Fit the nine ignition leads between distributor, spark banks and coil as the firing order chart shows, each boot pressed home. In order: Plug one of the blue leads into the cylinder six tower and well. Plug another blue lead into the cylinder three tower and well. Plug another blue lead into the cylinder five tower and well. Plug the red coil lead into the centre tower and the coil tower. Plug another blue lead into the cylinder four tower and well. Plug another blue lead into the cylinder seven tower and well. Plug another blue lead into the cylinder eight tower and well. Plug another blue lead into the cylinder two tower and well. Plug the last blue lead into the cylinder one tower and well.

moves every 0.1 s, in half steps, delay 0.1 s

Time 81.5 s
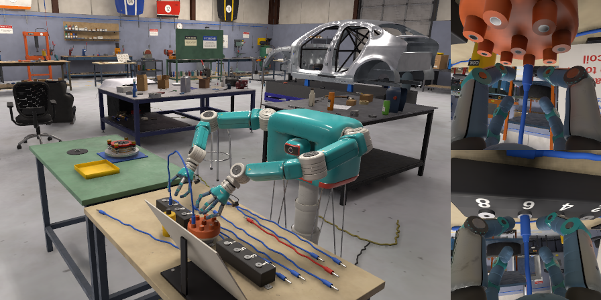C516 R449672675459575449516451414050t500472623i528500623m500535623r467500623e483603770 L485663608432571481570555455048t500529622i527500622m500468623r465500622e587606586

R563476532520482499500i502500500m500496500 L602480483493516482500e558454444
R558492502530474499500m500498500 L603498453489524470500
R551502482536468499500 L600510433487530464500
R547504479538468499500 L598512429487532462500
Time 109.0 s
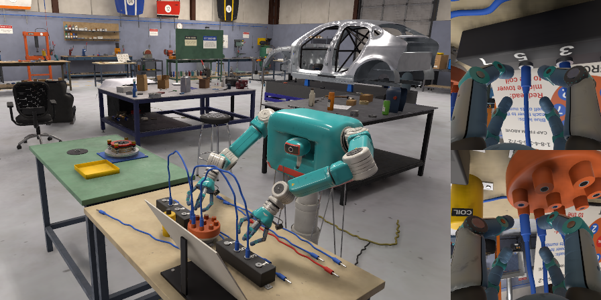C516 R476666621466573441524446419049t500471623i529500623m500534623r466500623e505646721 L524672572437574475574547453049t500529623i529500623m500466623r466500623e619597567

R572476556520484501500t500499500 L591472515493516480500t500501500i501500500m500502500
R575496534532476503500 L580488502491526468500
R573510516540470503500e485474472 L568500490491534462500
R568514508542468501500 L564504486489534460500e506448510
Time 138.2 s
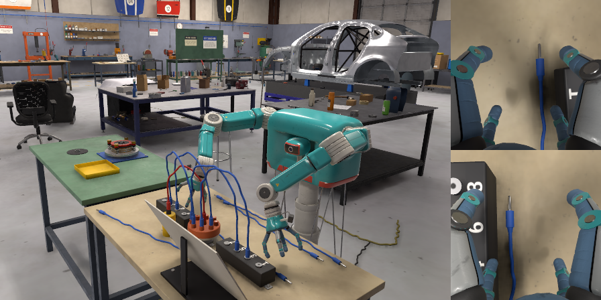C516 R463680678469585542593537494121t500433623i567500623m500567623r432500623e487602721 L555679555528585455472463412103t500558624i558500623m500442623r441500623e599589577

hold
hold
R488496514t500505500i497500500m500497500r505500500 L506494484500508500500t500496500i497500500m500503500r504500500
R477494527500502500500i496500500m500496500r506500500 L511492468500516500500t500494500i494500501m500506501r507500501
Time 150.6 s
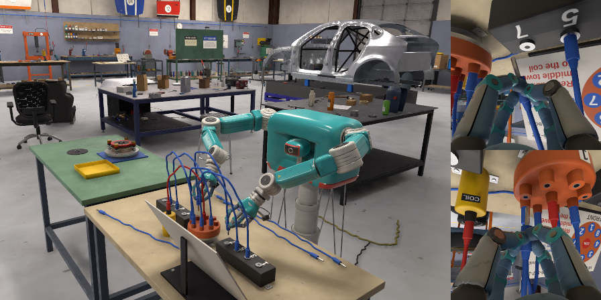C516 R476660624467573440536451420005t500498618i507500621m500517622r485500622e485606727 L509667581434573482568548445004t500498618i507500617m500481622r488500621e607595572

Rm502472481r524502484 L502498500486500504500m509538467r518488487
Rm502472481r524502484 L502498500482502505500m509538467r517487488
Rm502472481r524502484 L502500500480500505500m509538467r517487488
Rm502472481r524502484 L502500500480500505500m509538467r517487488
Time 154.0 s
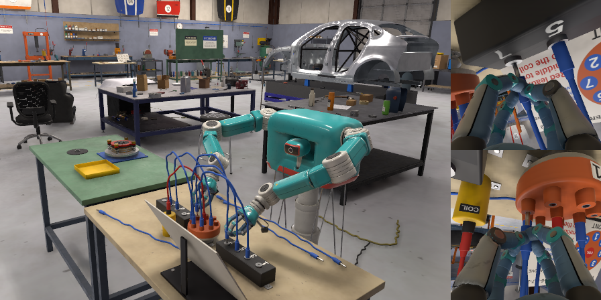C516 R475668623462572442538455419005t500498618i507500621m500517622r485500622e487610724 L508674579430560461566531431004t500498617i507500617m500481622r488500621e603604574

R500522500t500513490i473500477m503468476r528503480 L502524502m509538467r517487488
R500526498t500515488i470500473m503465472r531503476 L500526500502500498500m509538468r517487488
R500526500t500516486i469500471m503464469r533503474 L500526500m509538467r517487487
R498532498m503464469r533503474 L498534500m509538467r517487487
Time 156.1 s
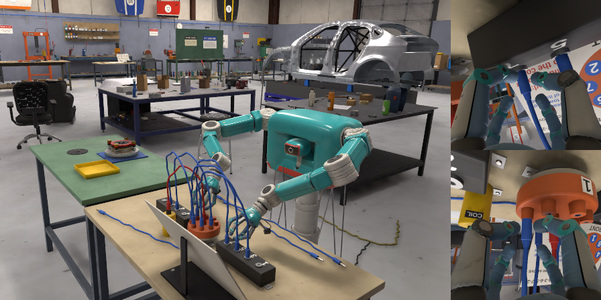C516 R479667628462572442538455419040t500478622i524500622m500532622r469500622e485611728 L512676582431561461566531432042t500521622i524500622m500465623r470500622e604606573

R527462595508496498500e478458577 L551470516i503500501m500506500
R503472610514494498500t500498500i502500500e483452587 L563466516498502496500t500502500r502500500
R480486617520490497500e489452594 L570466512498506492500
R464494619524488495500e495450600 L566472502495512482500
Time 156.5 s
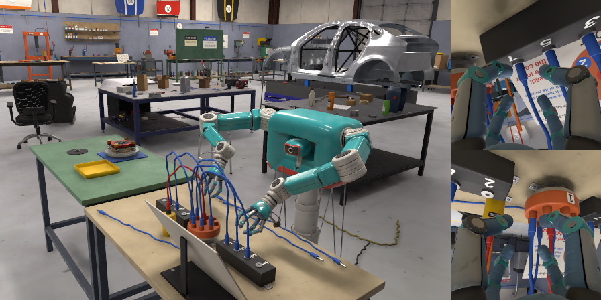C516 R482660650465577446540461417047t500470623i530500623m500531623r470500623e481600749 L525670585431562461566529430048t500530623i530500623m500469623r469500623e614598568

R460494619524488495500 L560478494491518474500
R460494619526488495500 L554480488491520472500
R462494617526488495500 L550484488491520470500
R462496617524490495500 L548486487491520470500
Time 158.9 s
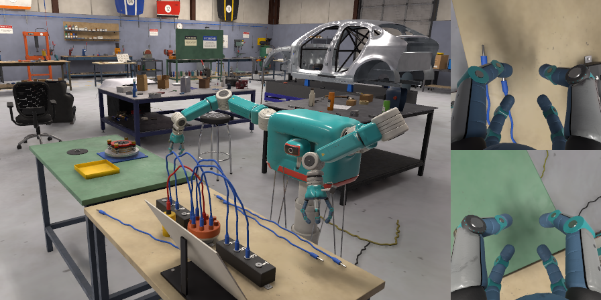C516 R431658802488592537579532447047t500470623i530500623m500530623r470500623e502582804 L588653568507590457469461413047t500530623i530500623m500469623r469500623e641565570

R469496595520490497500 L532492491493514480500
R476496573516492500500 L524490495494510486500
R484498553512494500500 L518492497496506490500
R491498528 L512496498498504494500
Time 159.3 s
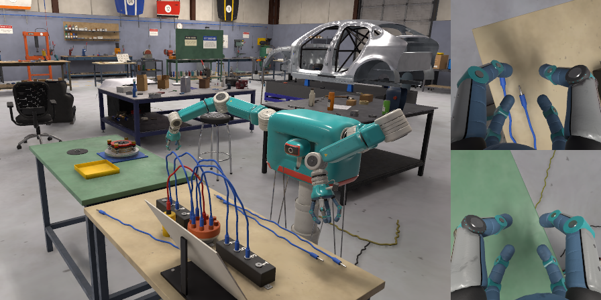C516 R424657822487586549583536458047t500470623i530500623m500530623r470500623e499586802 L595651566515586451454462420047t500530623i530500623m500469623r469500623e643565570

hold
hold
hold
hold
B502500506
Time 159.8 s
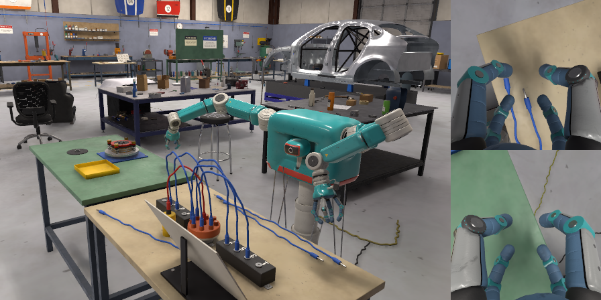C516 R422657826487585551584537460047t500470623i530500623m500530623r470500623e498587801 L596651566517585450452462421047t500530623i530500623m500469623r469500623e643565570

B506500517
B509500531
R498498496 B512501544
L502498500 B516502554
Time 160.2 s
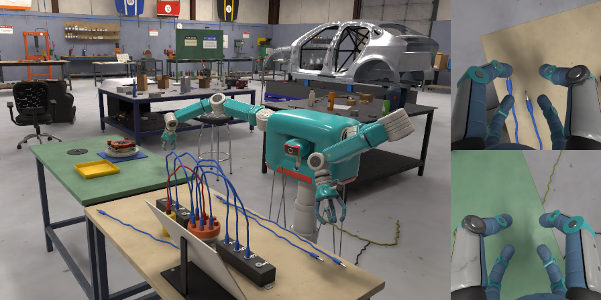C516 R416657817484585550585537463047t500470623i530500623m500530623r470500623e492587795 L600651565519585450455462419047t500530623i530500623m500469623r469500623e647565571

R498498496 B520504562
L502500498 B522505566
R500498496 L502500498 B523506566
L502498500500498500500 B524508563
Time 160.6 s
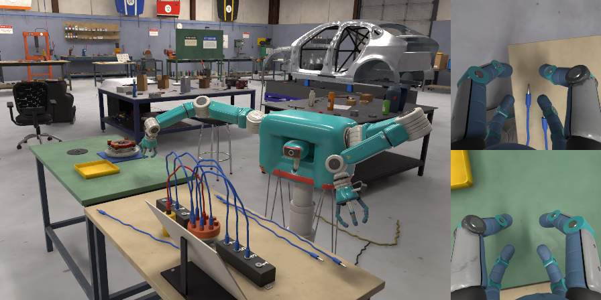C516 R386657764473585545591537484047t500470623i530500623m500530623r470500623e463587755 L624651561530585456475462411047t500530623i530500623m500469623r469500623e671565580

B524511557
B523513555
R502496500 B523515551
R502496502 B522517544
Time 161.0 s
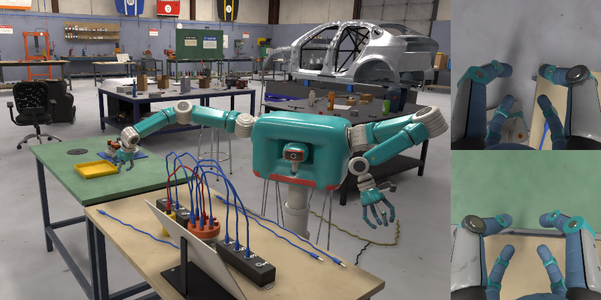C516 R370657712465585539593537503047t500470623i530500623m500530623r470500623e449587725 L645651562538585463495462407047t500530623i530500623m500469623r469500623e685565588

B520518536
R500498502 L498496500 B518520527
R500498504 B515521516
R500498506 L500498500500502500500 B511523504
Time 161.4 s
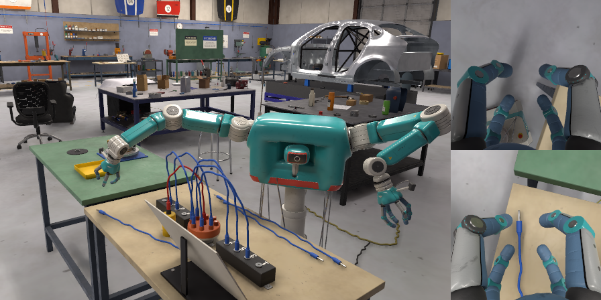C516 R365657667459585533591537519047t500470623i530500623m500530623r470500623e440587693 L661651566544585471511462408047t500530623i530500623m500469623r469500623e696565598

L500498502 B507524492
hold
R502496506
hold
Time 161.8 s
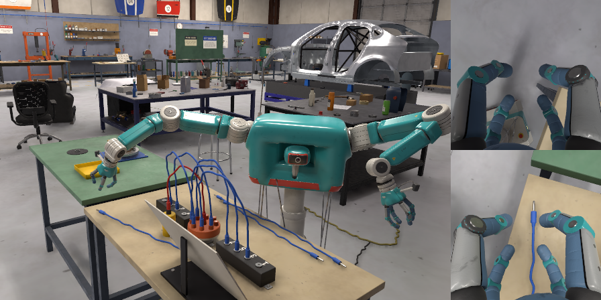C516 R365657662458585532591537520047t500470623i530500623m500530623r470500623e439587690 L661651564544585471511463408047t500530623i530500623m500469623r469500623e696565597

hold
hold
R500500502 L500500502 B500500500
R500508502e498518504 L500508502e510526500
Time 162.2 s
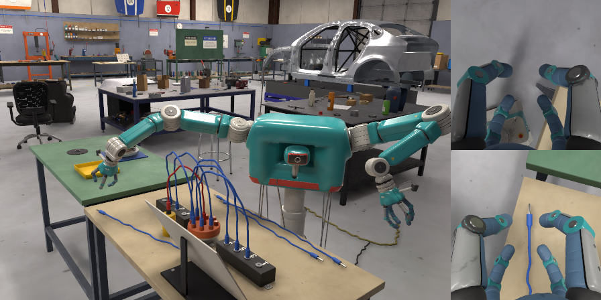C516 R365657663458585532591537519047t500470623i530500623m500530623r470500623e440587690 L661651564544585471511463408047t500530623i530500623m500469623r469500623e696565597

R502522502e498538508 L502522504e520556499
R500536502e498552508 L502536502e520572499
R500546498e498558504 L502548500e518578497
R500550498e498560504 L502550500e514576496
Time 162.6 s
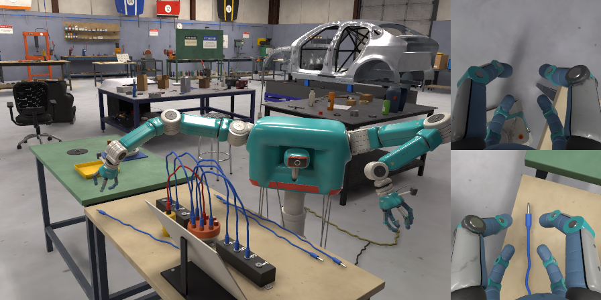C516 R365662663458585532591537519047t500470623i530500623m500530623r470500623e439593692 L661656564544585471511463408047t500530623i530500623m500469623r469500623e699575596

R500540500e498550504 L502540502e510562498
R500534502e498542502 L500536502e508554498
R500532500e500538502 L500532500e506552500
R500536500e500544502 L500536500e508556500
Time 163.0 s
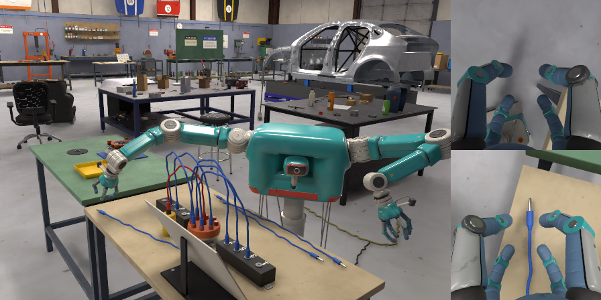C516 R365673663458585532591537519047t500470623i530500623m500530623r470500623e439607692 L661668564544585471511463408047t500530623i530500623m500469623r469500623e702592596

R500540500e498550504 L502540502e510564500
R500536502e498544504 L500536502e508558498
R500526502e500534504 L500526502e506548500
R500524500e500536504 L500524502e508550502
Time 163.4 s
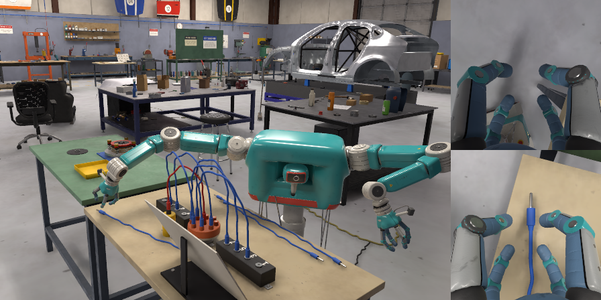C516 R365681663459585532591537519047t500470623i530500623m500530623r470500623e438614693 L661675564544585471511463408047t500530623i530500623m500469623r469500623e703601596

R502522500e500538506 L502520502e510554504
Re500524506 Le508538504
R500498502
hold
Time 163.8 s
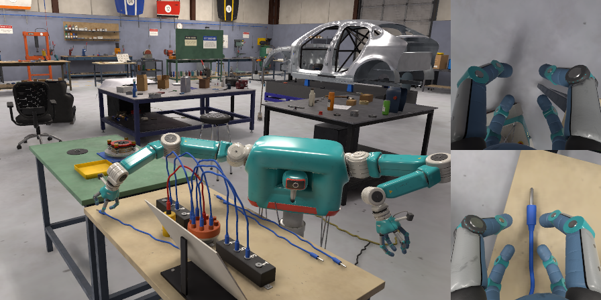C516 R365685663459585532591537519047t500470623i530500623m500530623r470500623e438621694 L661679564544585471511463408047t500530623i530500623m500469623r469500623e705611596

L500500500
hold
R500500502t500504500i496500500m500496500r504500500
R492508512t500505500i495500500m500495500r505500500
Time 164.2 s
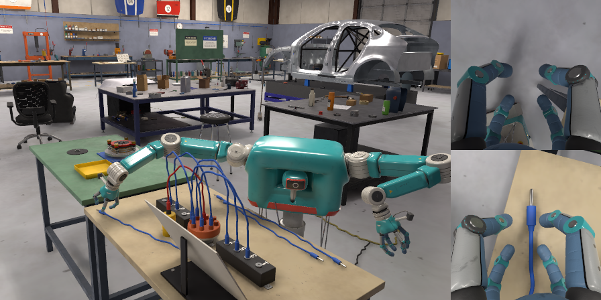C516 R365685663459585532591537519047t500470623i530500623m500530623r470500623e438621694 L661679564544585471511463408047t500530623i530500623m500469623r469500623e705611596

R485518522m500495500r505500500
R483526527t500501500i498500500m500498500r502500500
R483526529500502502500t500507497i489500496m500489496r512500496
R487524522t500502500i498500500m500498500r502500500
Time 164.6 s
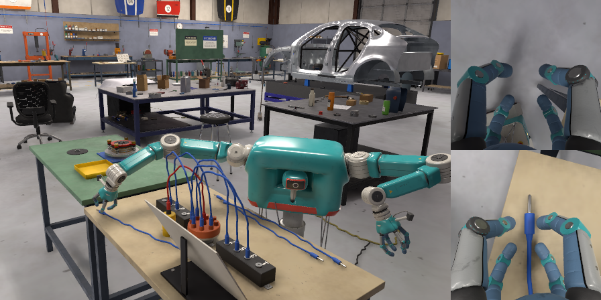C516 R362689666459585532591537519038t500474623i526500623m500526623r474500623e438623694 L661679564544585471511463408047t500530623i530500623m500469623r469500623e705611596

R492522514t500506498i491500497m500490497r510500497
R494522508t500498502i503500502m500503502r496500502
R496518504r497500501 L500498500
R498510502
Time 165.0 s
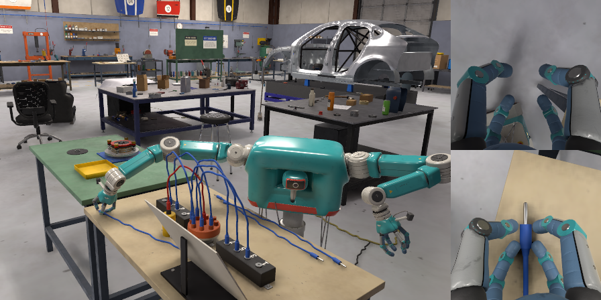C516 R360694670458585533591538519027t500479622i520500621m500519621r481500621e438626693 L661679564544585471511463408047t500530623i530500623m500469623r469500623e705611596

R500504502r497500501
Rm500504501r497500501
Rm500505501r496500501
Rt500505500i496500500m500499501r501500501
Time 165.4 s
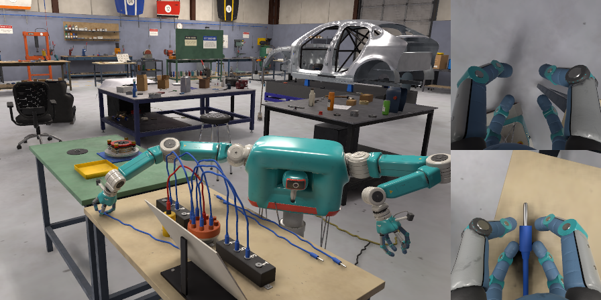C516 R360695670458585532591538519031t500476623i523500623m500521622r479500622e438626693 L661679564544585471511463408047t500530623i530500623m500469623r469500623e705611596

Rt500506500i495500500m500498501r503500501
Rt500506500i495500500
Rt500506500i494500500m500497501r504500501
Rt500506500i494500500m500502501r498500501
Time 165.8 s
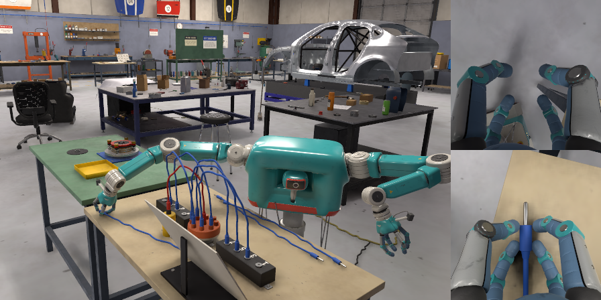C516 R360695670458585532591538519024t500481623i520500623m500519622r481500623e438626693 L661679564544585471511463408047t500530623i530500623m500469623r469500623e705611596

Rt500506499i494500499r498500500
Rt500506500i494500500
Rt500505500i494500500
Rt500499500
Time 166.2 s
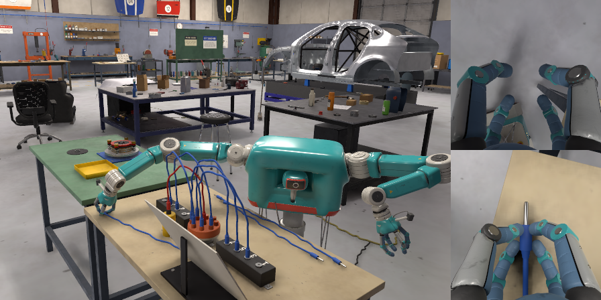C516 R360695670458585532591538519017t500488623i514500623m500519623r481500623e438626693 L661679564544585471511463408047t500530623i530500623m500469623r469500623e705611596

Rt500506496i491500495m500492497r509500497
R502500500m500491496
R510488502m500492497
R520472505i491500495m500493497
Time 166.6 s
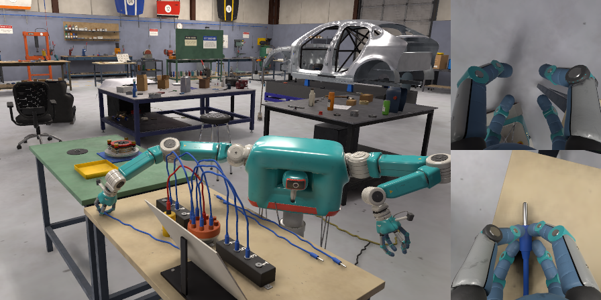C516 R360695670458585533591538519014t500490622i511500623m500518622r482500623e438625694 L661679564544585471511463408047t500530623i530500623m500469623r469500623e705611596

R524462507t500504498i494500497m500491496r509500496
R522464507t500504498i493500496m500490495r510500495
R514478504t500505498i492500496m500489495r511500495
Rt500506497i491500495m500488494r513500494
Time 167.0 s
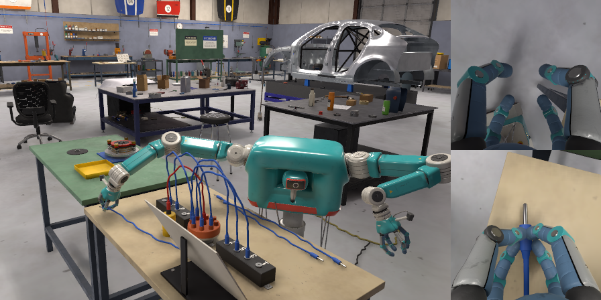C516 R364689671458585532591538519011t500493621i508500621m500517622r482500622e439619698 L661679564544585471511463408047t500530623i530500623m500469623r469500623e705611596

Ri490500494m500487493r514500493
Rt500507496i489500494m500485493r515500493
Rt500507495i488500492m500484492r516500492
Rt500508495i488500492m500483492r517500491
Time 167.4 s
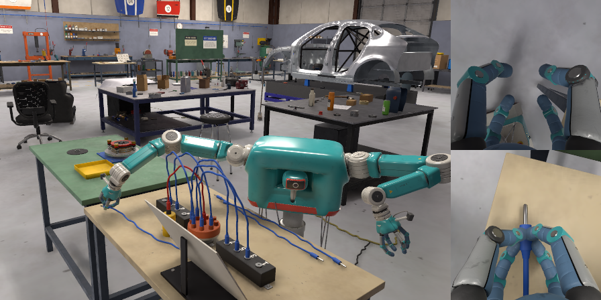C516 R365688671458585533591538519010t500494621i507500620m500517622r483500622e439618698 L661679564544585471511463408047t500530623i530500623m500469623r469500623e705611596

Ri487500491m500482490r518500490
R498498500t500509494i486500490r519500489
Rt500510494i485500490m500481489r520500489
R500498500t500510493i484500489m500479488r521500488
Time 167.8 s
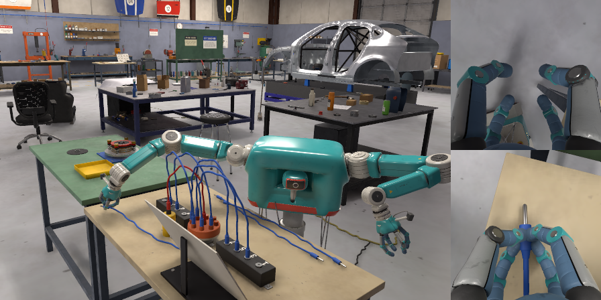C516 R365688671458585533591538519008t500494620i506500620m500516622r483500622e439618698 L661679564544585471511463408047t500530623i530500623m500469623r469500623e705611596

Rt500511493i483500488m500478487r522500487
Rt500511492i482500487m500478486r523500486
Rt500512492i481500486m500477486r524500485
Rt500513491i480500485m500476485r525500484
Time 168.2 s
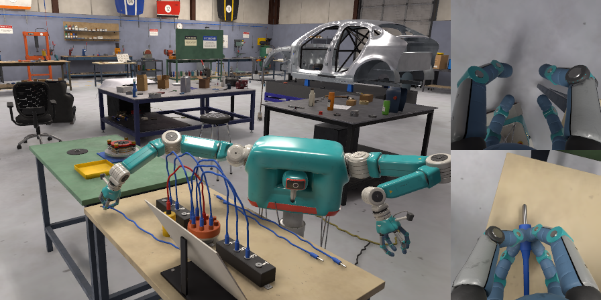C516 R365688671458585533591538519007t500495620i506500620m500516622r483500622e439619698 L661679564544585471511463408047t500530623i530500623m500469623r469500623e705611596

R500492502i479500484m500475484r526500483 L500492502
R500480502e500490504 L500480502e504500500
R500464500e500478506 L500464500e506492502
R500452502e500466506 L502454500498500500500e504478502
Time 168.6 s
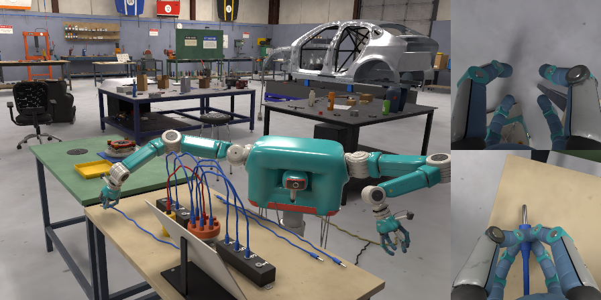C516 R365686671458585533591538519007t500495620i506500620m500516622r483500622e439616699 L661676564544585471511463408047t500530623i530500623m500469623r469500623e706610597

R502446502e500460506 L500446502e504470504
R500444500e500458506 L500444502e502466504
R500448500e500462504 L502448502e502466502
R500452500e500462504 L500450500e502466502
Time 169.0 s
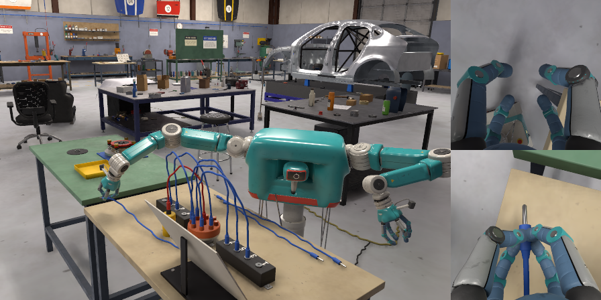C516 R365676671458585532591538519007t500495620i506500620m500516622r483500622e439609700 L661667564544585470511462408047t500530623i530500623m500469623r469500623e707605598

R500454502e500462504 L500454502e500466500
R500452502e500462504 L500452502e500464500
R500450500e500462504 L500452500e500466500
R500454500t500513491e500464502 L500454500e500468500
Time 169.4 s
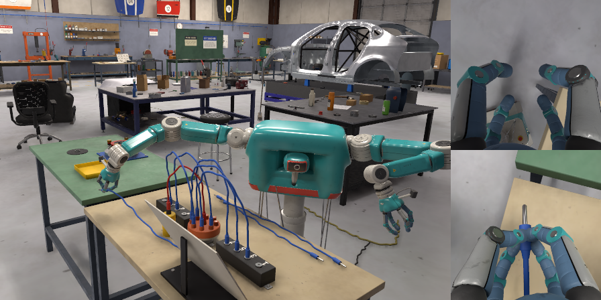C516 R365664671458585533591538518007t500495620i506500620m500516622r483500622e439599700 L661655564544585470511462408047t500530623i530500623m500469623r469500623e707595598

R500462500e500468502 L500462502e500472500
R500474502e500478502 L502476502e500484500
Re500492502
R502498500
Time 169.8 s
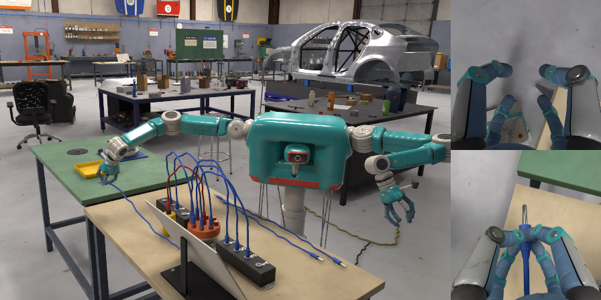C516 R365658671458585533591538518007t500495620i506500620m500516622r483500622e439594701 L661649564544585470511462408047t500530623i530500623m500469623r469500623e708591598

hold
hold
hold
hold
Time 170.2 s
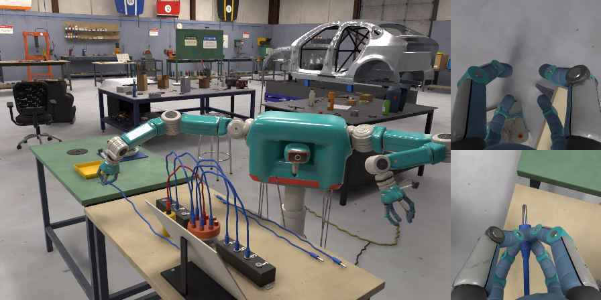C516 R365658671458585533591538519007t500495620i506500620m500516622r483500622e439594701 L661649564544585470511462408047t500530623i530500623m500469623r469500623e708591598

Rm499476484
Rm499476484 B499500497
Rm499476484 B497500488
Rm499476484 B494500474
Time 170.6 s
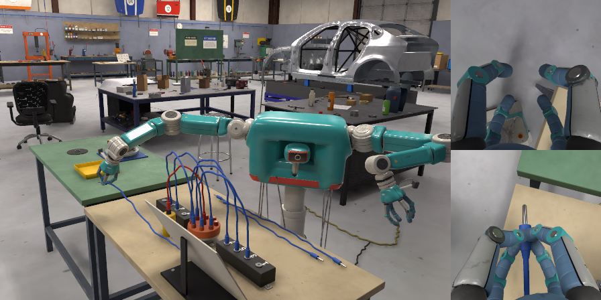C516 R365658671458585533591538519007t500495620i506500620m500516622r483500622e439594701 L661649564544585470511462408047t500530623i530500623m500469623r469500623e708591598

R500496508m499476484 L500496504 B491500461
Rm499476484r526499483 L498496504 B488499450
R500498504m499476484r526499483 L498498500 B485498441
Rm499476484r526499483 L498498498 B483497431
